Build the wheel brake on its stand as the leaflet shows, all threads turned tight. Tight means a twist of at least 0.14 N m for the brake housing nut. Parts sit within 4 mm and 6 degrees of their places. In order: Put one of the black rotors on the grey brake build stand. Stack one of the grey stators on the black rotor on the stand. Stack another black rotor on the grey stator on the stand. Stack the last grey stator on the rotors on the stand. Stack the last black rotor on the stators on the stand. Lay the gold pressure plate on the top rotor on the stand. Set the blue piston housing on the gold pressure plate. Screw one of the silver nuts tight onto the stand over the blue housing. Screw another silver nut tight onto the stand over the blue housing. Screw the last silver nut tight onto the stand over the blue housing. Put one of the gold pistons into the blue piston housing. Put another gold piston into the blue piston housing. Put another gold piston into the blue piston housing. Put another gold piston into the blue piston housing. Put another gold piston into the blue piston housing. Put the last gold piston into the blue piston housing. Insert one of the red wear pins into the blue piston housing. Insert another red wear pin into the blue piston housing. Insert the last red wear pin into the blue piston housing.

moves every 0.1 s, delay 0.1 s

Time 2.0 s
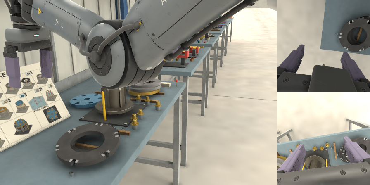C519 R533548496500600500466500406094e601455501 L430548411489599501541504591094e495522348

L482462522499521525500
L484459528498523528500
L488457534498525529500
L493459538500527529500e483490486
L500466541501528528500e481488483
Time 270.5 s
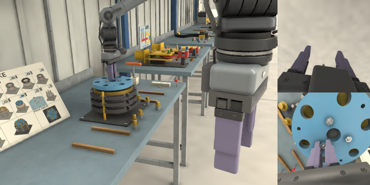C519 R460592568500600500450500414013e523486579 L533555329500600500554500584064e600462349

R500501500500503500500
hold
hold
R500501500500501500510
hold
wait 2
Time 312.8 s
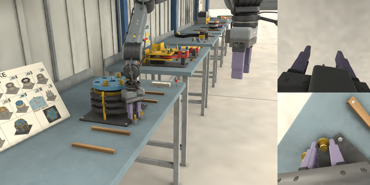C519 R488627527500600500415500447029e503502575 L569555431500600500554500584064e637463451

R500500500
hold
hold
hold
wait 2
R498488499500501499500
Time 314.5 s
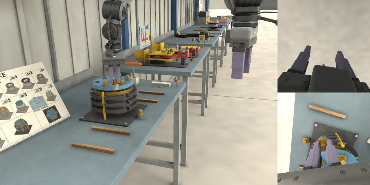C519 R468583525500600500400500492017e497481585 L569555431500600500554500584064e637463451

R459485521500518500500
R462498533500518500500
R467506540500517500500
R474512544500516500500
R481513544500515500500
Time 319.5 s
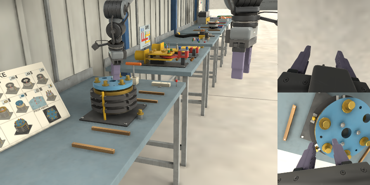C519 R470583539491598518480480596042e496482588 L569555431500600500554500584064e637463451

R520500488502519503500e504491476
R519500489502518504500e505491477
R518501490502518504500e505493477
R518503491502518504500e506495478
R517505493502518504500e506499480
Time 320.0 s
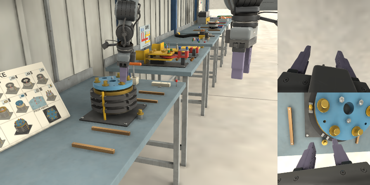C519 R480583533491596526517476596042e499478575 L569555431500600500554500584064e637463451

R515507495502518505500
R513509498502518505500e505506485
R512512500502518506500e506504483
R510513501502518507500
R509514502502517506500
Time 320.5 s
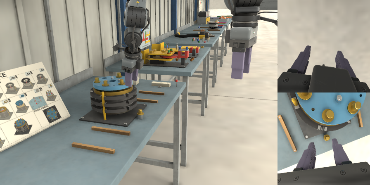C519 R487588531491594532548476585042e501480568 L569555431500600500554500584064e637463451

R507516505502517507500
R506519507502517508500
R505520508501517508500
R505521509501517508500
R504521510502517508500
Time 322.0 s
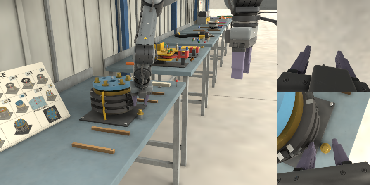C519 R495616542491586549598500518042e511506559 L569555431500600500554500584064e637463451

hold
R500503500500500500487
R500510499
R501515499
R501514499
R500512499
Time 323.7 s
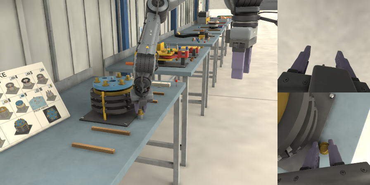C519 R495625542491587549598500518018e516513556 L569555431500600500554500584064e637463451

hold
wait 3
R500488500
R500474500e484477506
R498461499500499500500e480467507
R499454499500498500500e480460507
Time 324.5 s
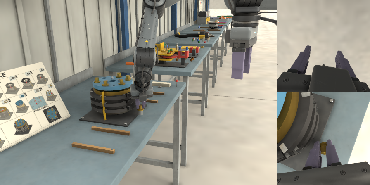C519 R495615542490587549598500519017e510504559 L569555431500600500554500584064e637463451

R500450500501498500500e484454505
R500449500501498500500e488454504
R499449501501497500500e491455503
R497451502e494453505 Le500499500
R489455508500498499500e493459513
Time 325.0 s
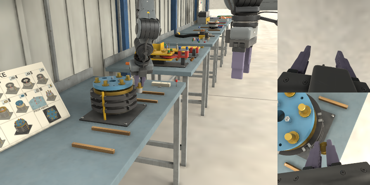C519 R494590542488587548597501524017e504483561 L569555431500600500554500584064e637463451

R479461514500497499500e491469521
R469474522501497500500e490482525
R462487527501497500500e491490524
R459496529500497500500
R458499528
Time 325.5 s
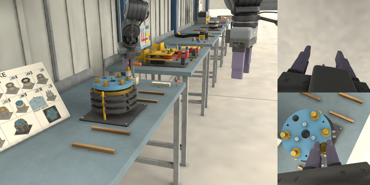C519 R479575553486587548596500528017e500468573 L569555431500600500554500584064e637462451

R458501529500498501500
R459503528500497501500
R460507528500497500500
R462511526500497500500e496512514
R469513522e496517513
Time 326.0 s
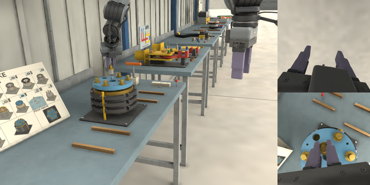C519 R457577570484587547594500533017e497470585 L569555431500600500554500584064e637462451

R479513515500498501500e498517508
R489508507e499511505
Re500503502
hold
R500500499
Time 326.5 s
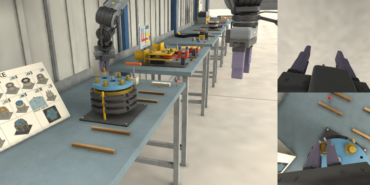C519 R449581576482587547594500535017e496476589 L569555431500600500554500584064e637462451

hold
hold
hold
R501500499
hold
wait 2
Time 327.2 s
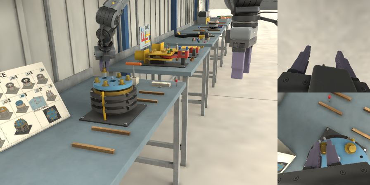C519 R449582576482587547594500535017e496476589 L569555431500600500554500584064e637462451

R499503500
R498506499
R499506499
R500506500e499507500
R500508500e500510501
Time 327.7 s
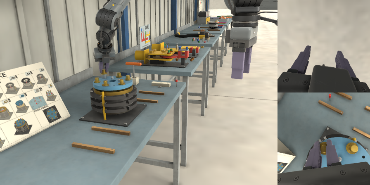C519 R449584575482586547594500535017e496477587 L569555431500600500554500584064e637462451

R500510500e500510500
R500511500e500510498
R500511500e500511498
R500506500
hold
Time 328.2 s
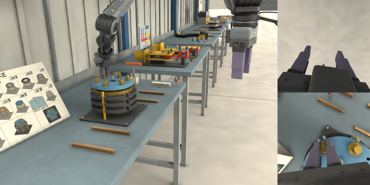C519 R449589575482586547594500535017e496483587 L569555431500600500554500584064e637463451

R500501500
hold
R500501500500500500510
R500501500500500500508
hold
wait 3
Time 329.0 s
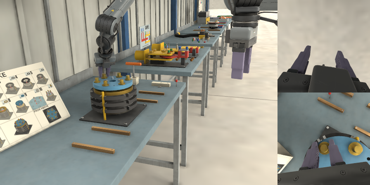C519 R449590575482586547594500535025e496483587 L569555431500600500554500584064e637463451

R500498500
R500488501
R499479504499499499517
R496486517497496497500
R494499531495493495500
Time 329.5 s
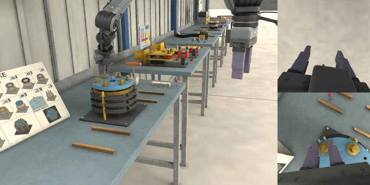C519 R449584577482587545593500537025e495479594 L569555431500600500554500584064e637463451

R494507542493491494500e499503560 Le500499500
R493510546491489493500e504510567
R492511548491489493500e510509563
R491511548491489494500
R491511547491488494500
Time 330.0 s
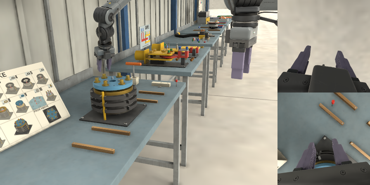C519 R446588598486594531585496552042e498481621 L569555431500600500554500584064e637462451

R492511548491488493500
R493510548491488493500
R493510547491488493500
R493510545492489493500
R493509542492490494500
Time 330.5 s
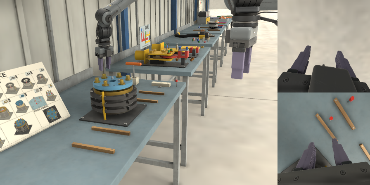C519 R442594628494599509570497572042e505483639 L569555431500600500554500584064e637462451

R494506532494492496500
R496504522496495497500
R498503511
R500501503500499500500
hold
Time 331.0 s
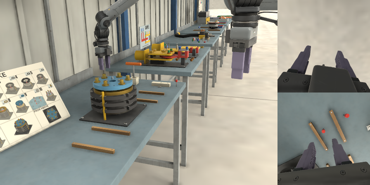C519 R441597641500600500562500579042e505486637 L569555431500600500554500584064e637462451

R500500499500500500500
hold
hold
R500501500
R500505500e501508501 L500505500e500506500
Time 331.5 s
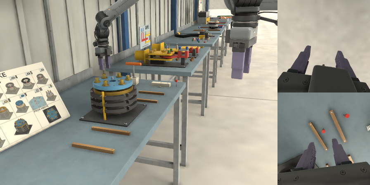C519 R441597641500600500561500579042e505485638 L569555431500600500554500584064e637462451

R500513500e501516501 L500513500e500515500
R501520502e500520500 L501521500e500521500
R500524500e499521498 L500524500e500522500
R499524500e499522498 L500523500e500523500
R500520499e501522501 L500520500e500521500
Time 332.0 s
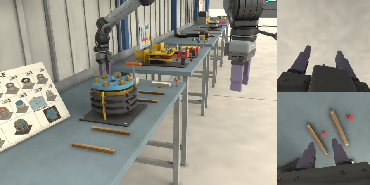C519 R441607641500600500561500579042e505494637 L569565431500600500554500584064e637471451

R500513500e502517504 L500514500e501516500
R500506501
hold
hold
hold
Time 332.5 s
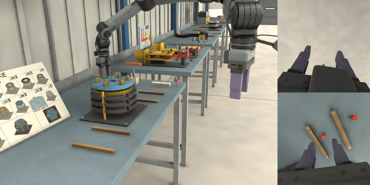C519 R440612641500600500561500579042e505501638 L569569431500600500554500584064e637477451

hold
R500506500
R501512500
R501513500
R501511500
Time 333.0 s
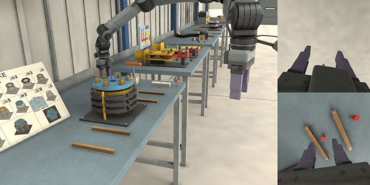C519 R441615641500600500561500579042e504502637 L569570431500600500554500584064e637477451

R500507500
hold
hold
hold
hold
R499507500500500500483
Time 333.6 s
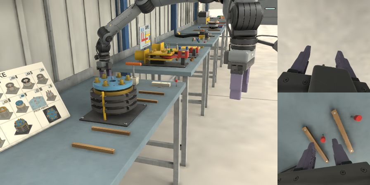C519 R441618641500600500561500579042e504504635 L569570431500600500554500584064e637477451

R498514500
R499515500
R500512500
R500511500
R500510500
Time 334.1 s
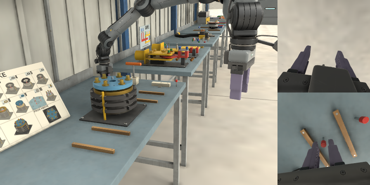C519 R440625641500600500561500579025e503509631 L569570431500600500554500584064e637477451

R500506500
hold
hold
R499500500500500500485
R500500500
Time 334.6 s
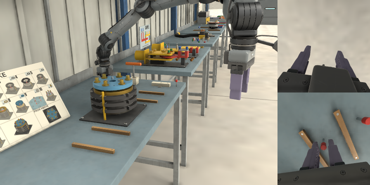C519 R440626641500600500561500579025e503511630 L569570431500600500554500584064e637477451

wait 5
R500500500500500500497
R500500500500500500497
hold
hold
R502488497
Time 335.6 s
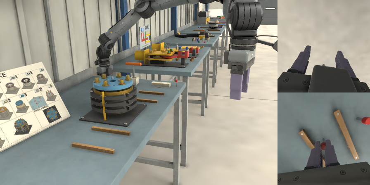C519 R440626641500600500561500579013e503510630 L569570431500600500554500584064e637477451

R505477491
R511472480
R519473468
R523473462
R522472462
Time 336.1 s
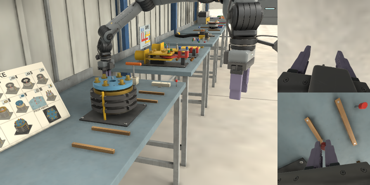C519 R445615632500600500561500579013e506500640 L569570431500600500554500584064e637477451

R521471462
R522471462
R523472462
R522472462
R521472462
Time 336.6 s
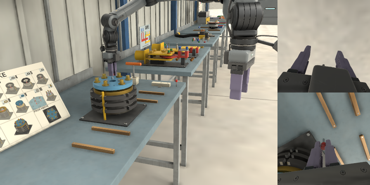C519 R458597609500600501561500579013e511495648 L569570431500600500554500584064e637477451

R522472462
R523473461
R523476461499500500500
R523482459
R524490459
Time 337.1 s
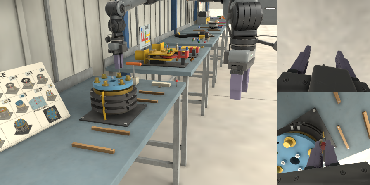C519 R468583589499600500561501579013e509494646 L569570431500600500554500584064e637477451

R521500465500500499500
R515506474e491499483
R508505487e495498490
Re498499498
hold
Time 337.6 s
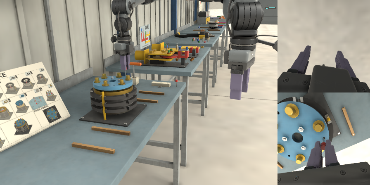C519 R477582572500600500561500579013e504494637 L569570431500600500554500584064e637477451

R500500500
hold
R500503501
R500506502
R500507501
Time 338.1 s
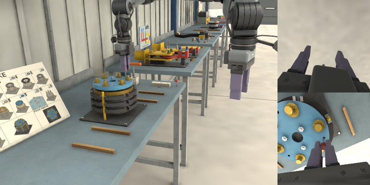C519 R477583573500600500561500579013e504494637 L569570431500600500554500584064e637477451

R500507500
R500508500
R500510500
R500512500
R500512500
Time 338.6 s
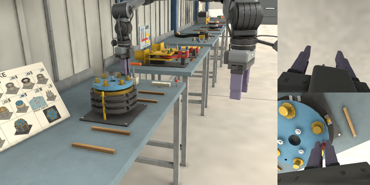C519 R477588573500600500561500579013e504495636 L569570431500600500554500584064e637477451

R500507500
hold
hold
R500501500500500500512
hold
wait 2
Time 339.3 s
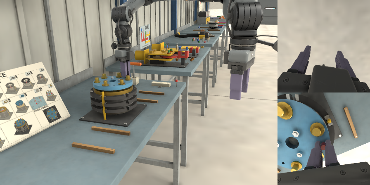C519 R477591573500600500561500579014e503495636 L569570431500600500554500584064e637477451

hold
hold
R500493501500500500517
R499483503
R495480513
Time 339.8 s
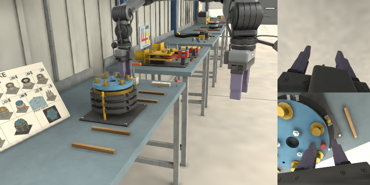C519 R477589573500600500561500579042e504495636 L569570431500600500554500584064e637477451

R489485529
R485494541
R484503546
R484509546
R483513545
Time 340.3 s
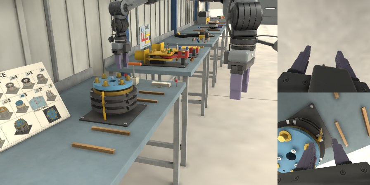C519 R470585595500600499561500579042e512494650 L569570431500600500554500584064e637477451

R484517544e512502515
R484519544e511504512
R484519543
R484519542
R484520543
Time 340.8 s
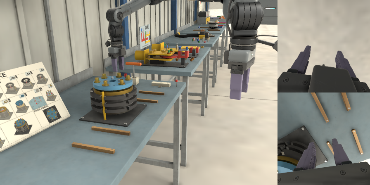C519 R462596619500600499561500579042e517494656 L569570431500600500554500584064e637477451

R484520543
R484519543
R484519543
R484519543
R485520543
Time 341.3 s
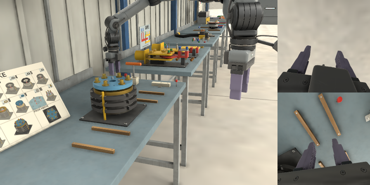C519 R454607644501600499561500579042e515495654 L569570431500600500554500584064e637477451

R484520543
R483519543
R485516538
R489513529
R494509519
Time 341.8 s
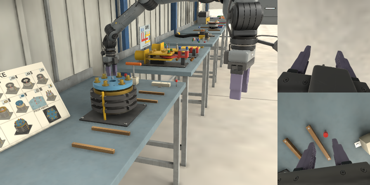C519 R447616666501600499561500579042e508502643 L569570431500600500554500584064e637477451

R498504508
hold
hold
hold
R501507497500500500483
R501514494
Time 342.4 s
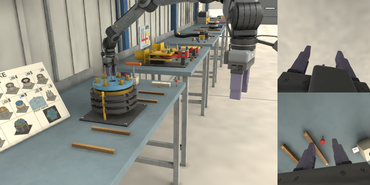C519 R446618668500600499561500579042e508504642 L569570431500600500554500584064e637477451

R501515495
R500512498
R499511500
R499510500
R501506500
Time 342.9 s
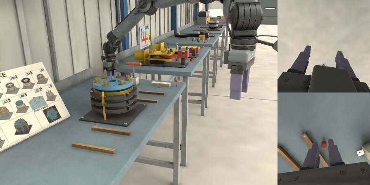C519 R447625666500600499561500579025e507510639 L569570431500600500554500584064e637477451

R500502500
hold
R500500500501500500485
hold
hold
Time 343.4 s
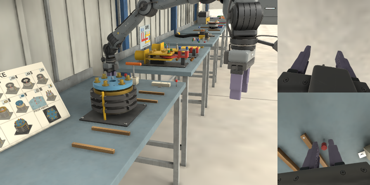C519 R447626666500600500561500579025e507510638 L569570431500600500554500584064e637477451

hold
hold
hold
hold
hold
R500489496
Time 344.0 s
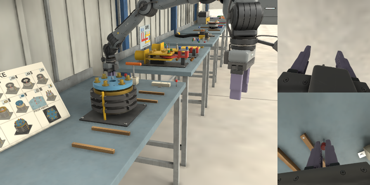C519 R447626666500600500561500579013e507510638 L569570431500600500554500584064e637477451

R502478489
R504474475
R508474461
R510474454
R509474454
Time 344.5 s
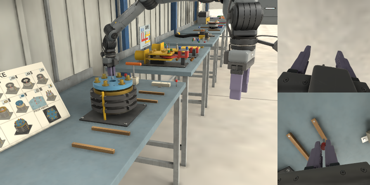C519 R449613650500600500561500579013e510498648 L569570431500600500554500584064e637477451

R508474455
R508474454
R509474454
R509474455
R508474455
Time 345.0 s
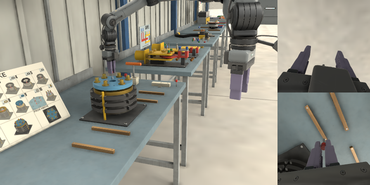C519 R453598625500600501561500579013e513495651 L569570431500600500554500584064e637477451

R508474454499500500500
R509475455
R509475455
R508477453
R509479452
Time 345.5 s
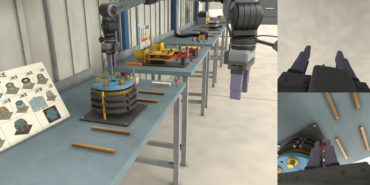C519 R456585602499600500561501579013e510494648 L569570431500600500554500584064e637477451

R510484451
R509489450
R509494449
R510498448
R511500448
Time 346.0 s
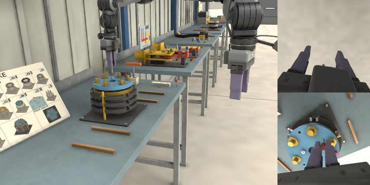C519 R460578574500600500561500579013e502493633 L569570431500600500554500584064e637477451

R510501448e489496459 Le500500500
R510503448e492490457
R509505450e494487456
R507509460e497490461
R505511473e499494472
